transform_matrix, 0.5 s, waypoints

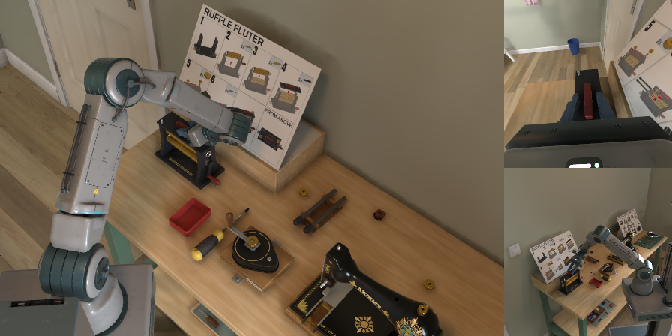R 566 -212 149, 60 57 -56, 69 -72 0, 32. Base. Camera -594 -313 1305, 66 -4 -75, -6 -100 0
matrix: 0.406 0.692 0.597 0.566 0.389 -0.722 0.572 -0.212 0.827 0.000 -0.563 0.149; gripper: 0.032
base: 0.000 0.000 0.000

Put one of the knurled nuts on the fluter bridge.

matrix: 0.406 0.692 0.597 0.561 0.389 -0.722 0.572 -0.216 0.827 -0.001 -0.563 0.154
